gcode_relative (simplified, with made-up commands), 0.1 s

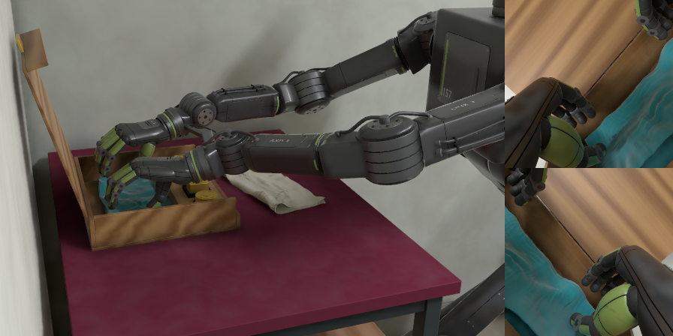R 768 -152 41, 57 8 -82, 73 41 55, 37, tips 16 19 125, 21 71 126, 4 71 126, -12 72 122, -27 74 109. L 747 23 43, 58 7 -81, -81 20 -56, 35, tips 15 -22 124, 21 -71 125, 4 -71 125, -13 -72 121, -27 -74 109. Base. Camera 739 1093 546, -19 -91 -37, -98 20 1

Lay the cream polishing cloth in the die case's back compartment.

T1 G91 G1 X0.0 Y0.0 Z0.0 A0.0 B0.0 C0.0 S34.6
T2 G91 G1 X-0.7 Y-0.1 Z0.6 A0.0 B0.0 C0.0 S34.2
